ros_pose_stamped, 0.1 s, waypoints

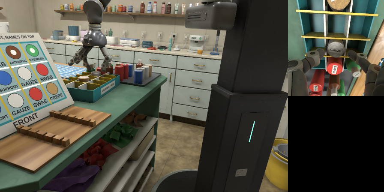R 325 546 904, 1 0 -100, 43 90 0, 56, tips 0 -41 176, 30 123 158, 0 39 178, -30 124 158. Base. Camera -705 506 1109, 93 -19 -33, -19 -98 5
pose: {position: {x: 0.3245, y: 0.5458, z: 0.9040}, orientation: {x: 0.218, y: 0.976, z: 0.001, w: 0.003}}
gripper: {position: 0.0563}
thumb: {thumb_x: 0.0000, thumb_y: -0.0407, thumb_z: 0.1755}
index: {index_x: 0.0303, index_y: 0.1233, index_z: 0.1582}
middle: {middle_x: 0.0000, middle_y: 0.0390, middle_z: 0.1779}
ring: {ring_x: -0.0303, ring_y: 0.1235, ring_z: 0.1581}
base: {forward: 0.0000, left: 0.0000, turn_left: 0.000}

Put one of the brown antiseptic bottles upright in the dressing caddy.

pose: {position: {x: 0.3855, y: 0.5183, z: 0.9467}, orientation: {x: 0.275, y: 0.961, z: -0.001, w: 0.002}}
gripper: {position: 0.0573}
thumb: {thumb_x: 0.0000, thumb_y: -0.0413, thumb_z: 0.1756}
index: {index_x: 0.0303, index_y: 0.1258, index_z: 0.1563}
middle: {middle_x: 0.0000, middle_y: 0.0388, middle_z: 0.1780}
ring: {ring_x: -0.0303, ring_y: 0.1257, ring_z: 0.1558}
